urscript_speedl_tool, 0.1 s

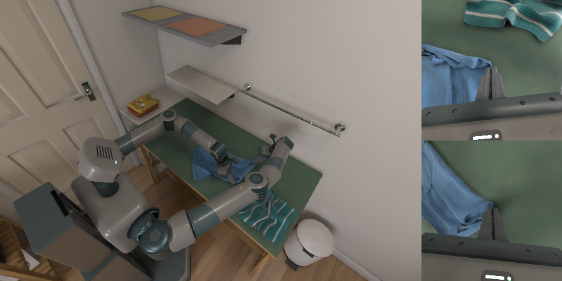R 301 967 727, -42 88 22, 91 41 9, 3. L 151 970 583, 40 91 -15, -34 0 -94, 3. Base. Camera 995, 1 73 68, 100 -2 0

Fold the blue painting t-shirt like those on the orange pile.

speedl(in_tool([-0.022, -0.007, 0.004, 0.00, 0.00, 0.00]), a=5) # right
rq_move(253) # right
speedl(in_tool([0.015, -0.006, 0.021, 0.00, 0.00, 0.00]), a=5) # left
rq_move(245) # left
set_base([0.000, 0.000, 0.00])
